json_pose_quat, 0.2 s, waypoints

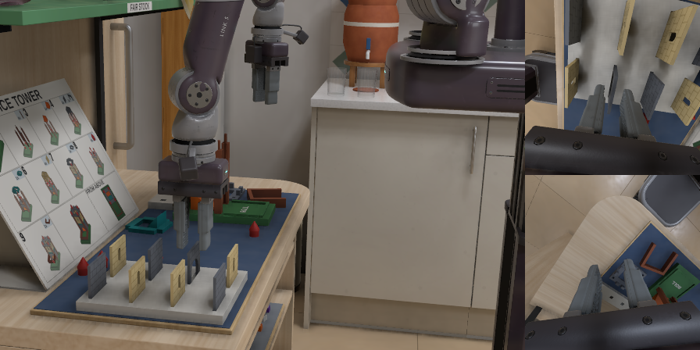R 420 -237 208, 1 0 -100, -76 65 -1, 32. L 412 378 83, 0 0 -100, 100 1 0, 24. Base. Camera 112 1452 467, 18 -95 -25, -98 -19 2
{"right": {"position": [0.420, -0.237, 0.208], "rotation": [0.004, -0.421, 0.907, -0.003], "gripper": 0.032}, "left": {"position": [0.412, 0.378, 0.083], "rotation": [0.000, 0.705, 0.709, 0.000], "gripper": 0.024}, "base": [0.000, 0.000, 0.000]}

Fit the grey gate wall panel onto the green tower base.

{"left": {"position": [0.412, 0.378, 0.075], "rotation": [0.002, 0.702, 0.712, 0.005]}}
